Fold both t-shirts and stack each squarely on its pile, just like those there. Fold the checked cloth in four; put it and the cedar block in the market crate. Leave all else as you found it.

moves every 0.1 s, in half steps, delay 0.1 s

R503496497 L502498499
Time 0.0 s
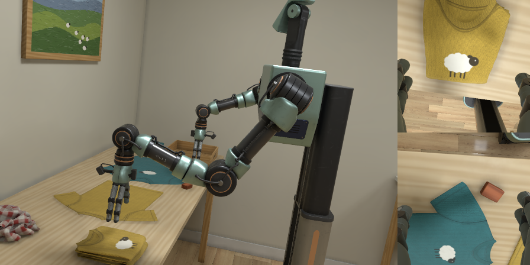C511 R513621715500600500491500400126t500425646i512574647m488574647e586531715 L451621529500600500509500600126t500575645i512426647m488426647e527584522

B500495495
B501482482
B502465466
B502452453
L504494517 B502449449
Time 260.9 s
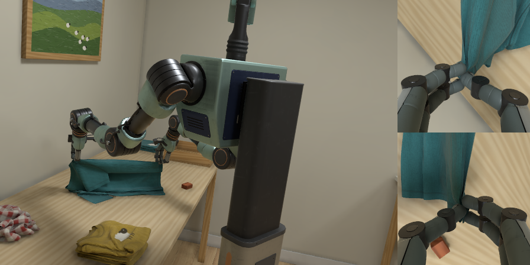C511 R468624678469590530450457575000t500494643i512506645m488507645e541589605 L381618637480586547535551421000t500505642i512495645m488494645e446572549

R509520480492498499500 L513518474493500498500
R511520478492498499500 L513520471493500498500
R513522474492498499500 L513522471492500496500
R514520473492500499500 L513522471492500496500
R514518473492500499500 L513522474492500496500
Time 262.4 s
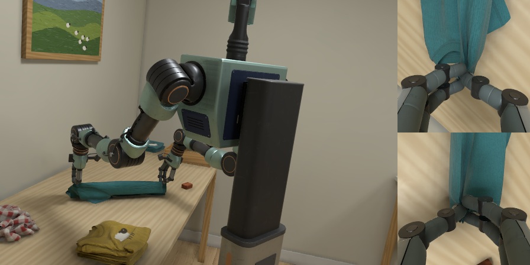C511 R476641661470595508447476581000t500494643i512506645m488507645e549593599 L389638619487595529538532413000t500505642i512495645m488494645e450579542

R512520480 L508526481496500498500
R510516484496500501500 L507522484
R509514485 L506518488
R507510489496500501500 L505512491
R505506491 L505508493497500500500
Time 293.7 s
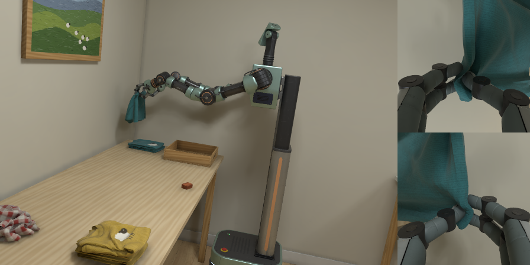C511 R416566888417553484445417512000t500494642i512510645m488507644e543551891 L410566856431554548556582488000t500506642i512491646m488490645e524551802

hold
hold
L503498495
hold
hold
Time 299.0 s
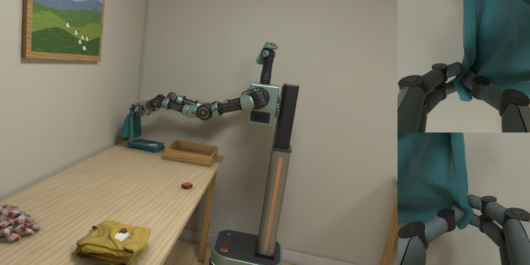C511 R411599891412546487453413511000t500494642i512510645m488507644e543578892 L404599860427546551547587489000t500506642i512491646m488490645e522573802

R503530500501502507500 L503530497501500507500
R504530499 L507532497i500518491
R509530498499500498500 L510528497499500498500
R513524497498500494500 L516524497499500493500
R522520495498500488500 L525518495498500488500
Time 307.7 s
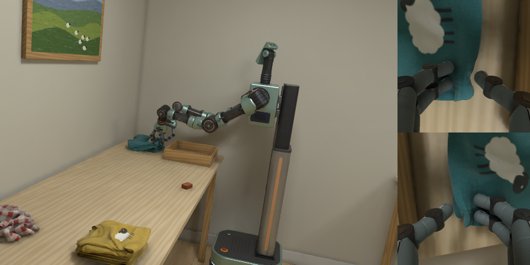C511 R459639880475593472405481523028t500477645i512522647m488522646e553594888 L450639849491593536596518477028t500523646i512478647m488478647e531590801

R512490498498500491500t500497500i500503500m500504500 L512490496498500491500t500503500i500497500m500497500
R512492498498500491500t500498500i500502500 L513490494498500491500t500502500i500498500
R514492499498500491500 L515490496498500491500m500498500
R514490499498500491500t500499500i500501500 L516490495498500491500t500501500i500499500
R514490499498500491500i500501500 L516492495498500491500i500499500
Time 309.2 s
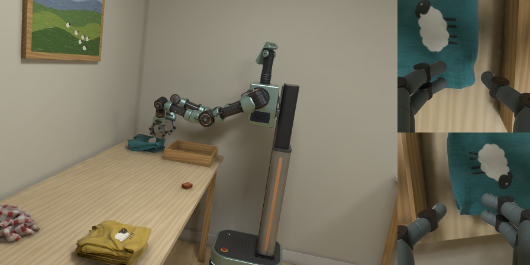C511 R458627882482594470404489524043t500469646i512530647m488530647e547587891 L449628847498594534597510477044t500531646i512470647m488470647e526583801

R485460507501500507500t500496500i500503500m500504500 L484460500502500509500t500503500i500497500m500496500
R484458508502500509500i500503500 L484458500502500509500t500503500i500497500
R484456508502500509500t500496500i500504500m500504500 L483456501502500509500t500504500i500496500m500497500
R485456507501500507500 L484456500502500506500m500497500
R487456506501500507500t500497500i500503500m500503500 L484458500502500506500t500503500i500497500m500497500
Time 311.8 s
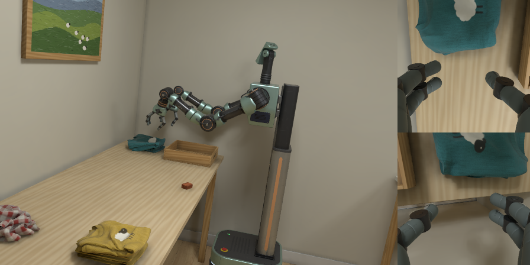C511 R460616901476596489405479521064t500459646i512540647m488540647e549588896 L444611829471592525591534477054t500536646i512465647m488465647e531593796

R545524533514502491500i500501500m500501500 L542506448489494509500
R545522530514502491500i500501500m500502500 L545504451489494509500i500501500m500501500
R543520527514502491500i500501500m500501500 L546500452491494508500
R542518523512502493500t500499500m500501500 L550502454489494506500t500499500
R536514519511502494500i500501500m500501500 L547500459491492505500
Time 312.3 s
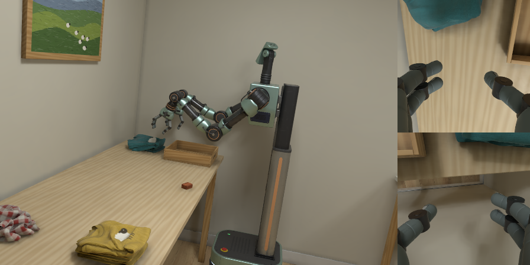C511 R471622909483599502404483520068t500457646i512542647m488542647e554596896 L455612816463591515589540479052t500535646i512466647m488466647e542605793

R534512516508502494500i500501500 L543500467494494505500
R526508510506500495500 L532498476495496504500
R518504506505500496500 L525498483496498501500
L514498491497498500500
R504500499 L505498496
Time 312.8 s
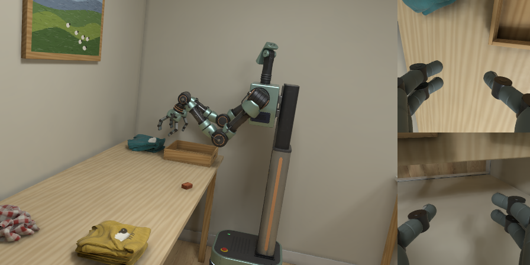C511 R478625913487599508403486520069t500457646i512542647m488542647e557599895 L463612808459591509589542481051t500534646i512466647m488466647e548609792

hold
hold
L503498500
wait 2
L500500500
hold
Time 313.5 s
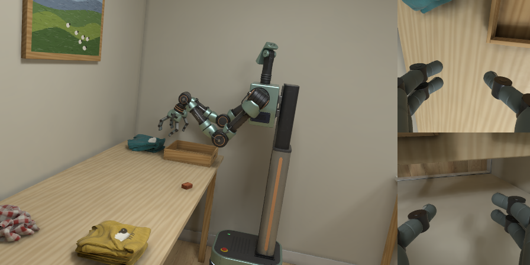C511 R478625913488599508403486520069t500457646i512542646m488542647e557599895 L463613808459591509589542481051t500534646i512466647m488466647e548609792

L500498500
hold
hold
B500504500
R503498500 B500515500
B500530500
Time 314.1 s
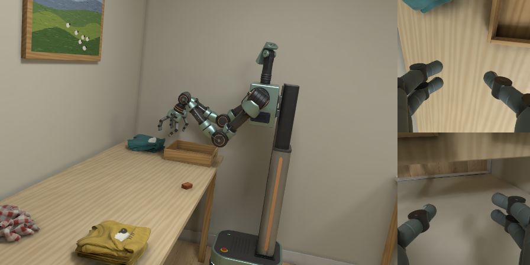C511 R478625912487599507403486520069t500457646i512542646m488542647e557599893 L463612808459591509589542481051t500534646i512466647m488466647e547609790

L501500492501500502500 B500545500
B500554500
B500561500
B500559500
B500555500
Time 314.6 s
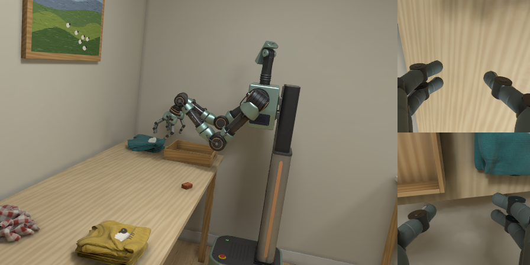C511 R473625886488599508403486520069t500457646i512542646m488542647e552599872 L457613782459591509589542481051t500534646i512466647m488466647e543610769

B500545500
R504498505500500500500 B500532501
B500516501
B502508500
B508509499
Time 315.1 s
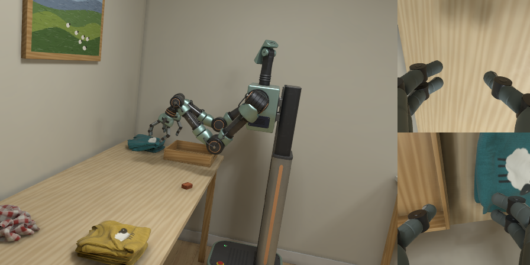C511 R469624869488599508403486520069t500457646i512542646m488542647e548599852 L454613765459591509589542481051t500534646i512466647m488466647e539609749

B516519498
B524530498
B531540497
B536546497
R500498497 B539550497
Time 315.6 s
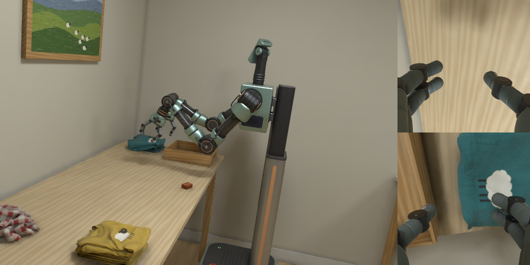C511 R456625859488599508403486521069t500457646i512542646m488542647e537599843 L440613755459591509588542480051t500534646i512466647m488466647e527609740

B541552496
B542553496
B542552496
B538548497
B533542497
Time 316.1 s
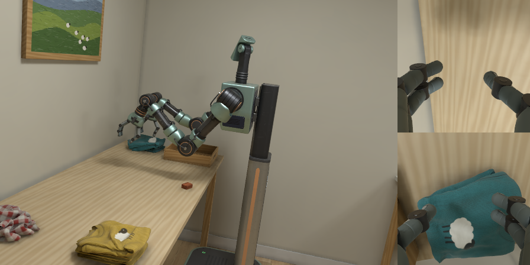C511 R428625838488599508403486522069t500457646i512542646m488542647e507599819 L410613734459591510588542479051t500534646i512466647m488466647e496609716

B528535497
B521526498
B513517499
hold
hold
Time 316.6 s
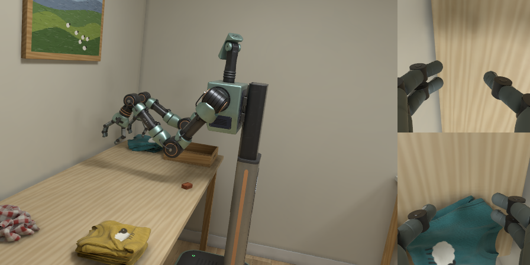C511 R416625829488599509404486523069t500457646i512542646m488543647e495599809 L398613725459591510588542479051t500534646i512466647m488466647e483609707

hold
hold
hold
hold
hold
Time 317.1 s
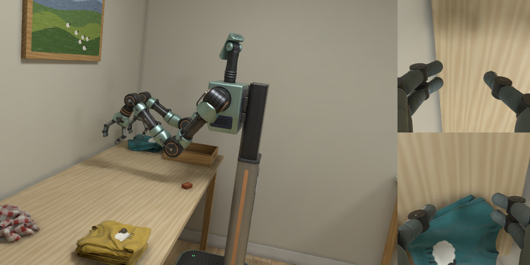C511 R417625830488599508404486523069t500457646i512542646m488543647e495599809 L399613726459591510588542479051t500534646i512466647m488466647e484609707

hold
hold
hold
hold
B504500500
B515500500
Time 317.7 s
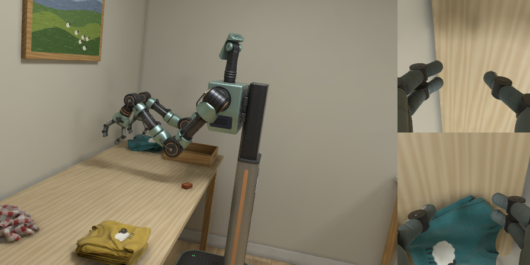C511 R417625829488599508404486523069t500457646i512542646m488543647e495599809 L399613726459591510588542479051t500534646i512466647m488466647e484609707

B529500499
B539500499
B541500499
B533500499
B518500499
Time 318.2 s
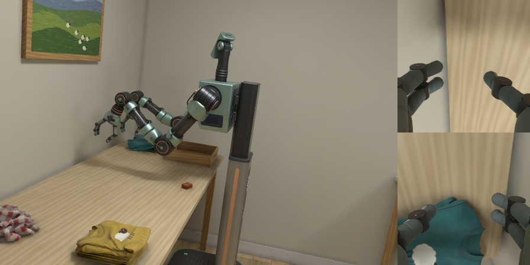C511 R402625833488599508404486523069t500457646i512542646m488543647e481599813 L384613730459591510588542478051t500534646i512466647m488466647e469609710

hold
hold
hold
hold
hold
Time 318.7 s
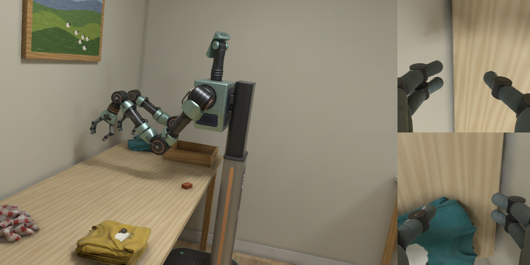C511 R400624834487599508404486523069t500457646i512542646m488543647e478599814 L382612730458590510588543478051t500534646i512466647m488466647e466609712

hold
hold
hold
hold
hold
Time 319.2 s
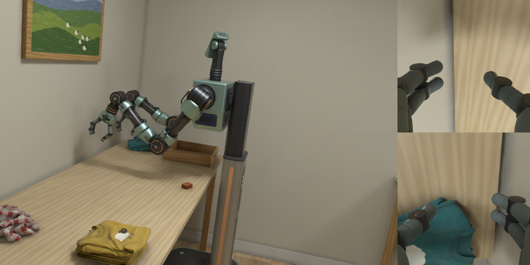C511 R399625834488599508404486523069t500457646i512542646m488543647e477599814 L381612731459591510588542478051t500534646i512466647m488466647e465609712

R502508506497500497500t500501500i500499500m500499500
R506516513497500493500t500506500i500495500m500495500
R512524524496500488500t500502500i500499500m500499500
R516530529494500487500t500510499i500492500m500492500
R516534529493500485500t500503500i500497500m500497500
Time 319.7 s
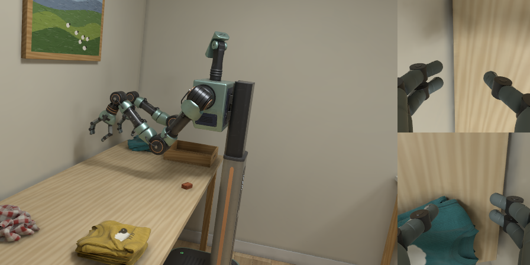C511 R400629838494600506403493523063t500460646i512540647m488540647e477598819 L381613731459591510588542478051t500534646i512466647m488466647e465609712

R514536530493500485500t500505500i500495500m500495500
R512536531493500485500t500504500i500495500m500495500
R514536530493500485500t500505500i500495500m500495500
R512526524493500488500t500504500i500495500m500495500
R511520517495500491500t500504500
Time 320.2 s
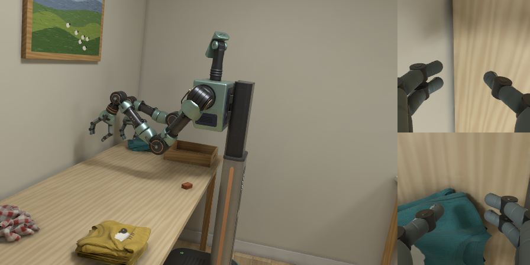C511 R404639845508600499403508523047t500468645i512532647m488532647e475594826 L381613731459591510588542478051t500534646i512466647m488466647e465609712

Rt500510498i500492499m500492499
R504502502t500502500i500498500m500498500
R502498499500500500500t500498500
Rt500495501
hold
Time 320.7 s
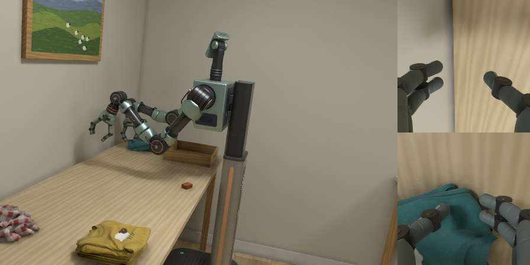C511 R405641847511599497403511523039t500472645i512528647m488528647e475592827 L381613731459591510588542478051t500534646i512466647m488466647e465609712

Ri500501500
R502504499
R503512500t500501500i500499500
R503518500i500499500
R503524503500500503500m500499500
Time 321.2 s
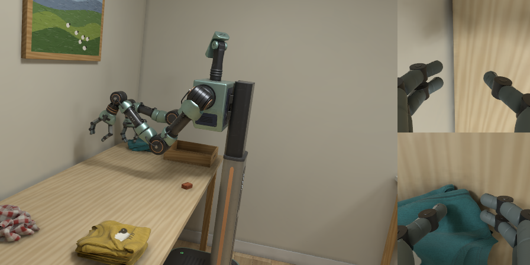C511 R405643847511599497403511523041t500471645i512528647m488528647e475593827 L381613731459591510588542478051t500534646i512466647m488466647e465609712

R501528504
R501530504500502503500
R500526503t500501500
R503526503503500503500
R501520502
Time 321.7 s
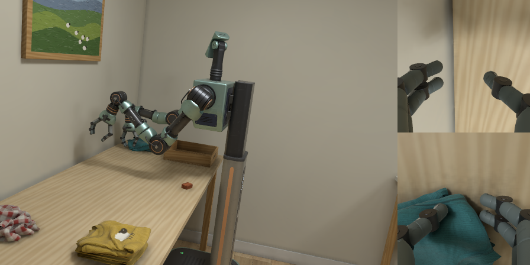C511 R404651848509600498403509524039t500471645i512528647m488528647e476594827 L381613731459591510588542478051t500534646i512466647m488466647e465609712

R503516500
hold
R503502500
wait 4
R502500499
R502502499
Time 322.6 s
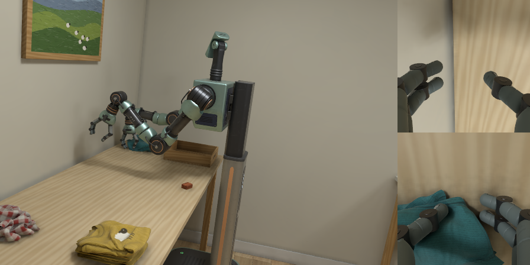C511 R404653849509600498403509524039t500472645i512528647m488528647e476594827 L381613731459591510588542478051t500534646i512466647m488466647e465609712

hold
R503502500498500501500
hold
R504502499
hold
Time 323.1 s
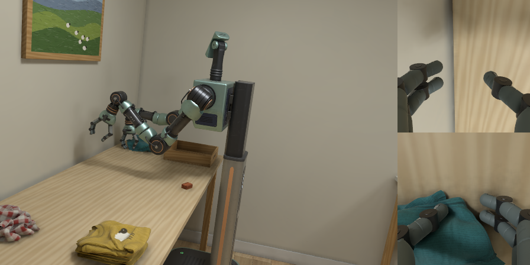C511 R404654849508600497403509524039t500472645i512528647m488528647e476594827 L381613731459591510588542478051t500534646i512466647m488466647e465609712

Rt500500501
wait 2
R503502500t500502500i500497500m500497500
R504502499500500497500t500504499
R504502499499500496500t500503500
R506502498498500494500t500504499i500498499m500498499
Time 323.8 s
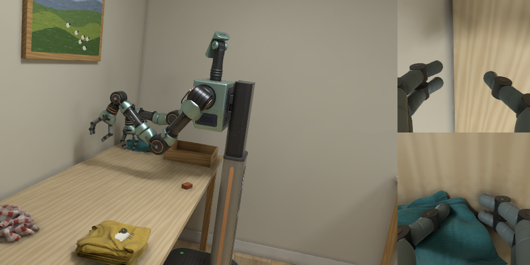C511 R405654848510599497403510524035t500474645i512526647m488525647e476593827 L381612731459591510588542478051t500534646i512466647m488466647e465609712

R507502499499500493500t500509497i500493498m500493498
R507502499498500491500t500501500i500499500m500499500
R506500498498500491500t500506499i500496500m500496500
R506500498498500494500t500514495i500490497m500490497
R509504498t500524490i500482494m500482494
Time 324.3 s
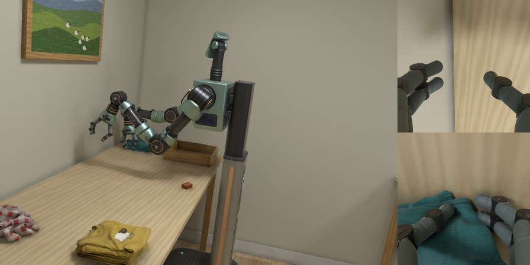C511 R406655848517598495404518524019t500483643i512519645m488519645e472588828 L381613731459591510588542478051t500534646i512466647m488466647e465609712

R509502498t500521490i500483494m500483494
R509500498500500500500t500514494i500487496m500487496
R509500498t500505499i500493499m500493499
R510500497t500500502i500498501m500498501
R510502497t500498503i500499501m500500501
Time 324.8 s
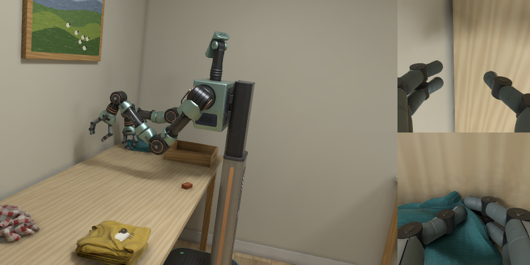C511 R407655848518598495405518523000t500496639i512509643m488508643e473590828 L381613731459591510588542478051t500534646i512466647m488466647e465609712

R510502497t500502501i500497500m500497500
R512502498t500506498i500493498m500493498
R512504498t500509497i500491497m500490497
R512504498t500511494i500488495m500488495
R512504498t500514493i500486494m500486494
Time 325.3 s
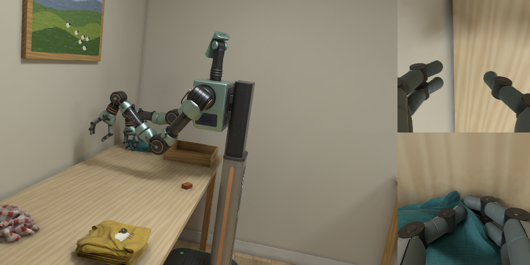C511 R408655847517598495404518523000t500496641i512508644m488508644e475592827 L381613731459591510588542478051t500534646i512466647m488466647e465609712

Rt500515492i500485493m500485493
hold
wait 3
R504494499501500502500
R503488497
R503478497502500506500
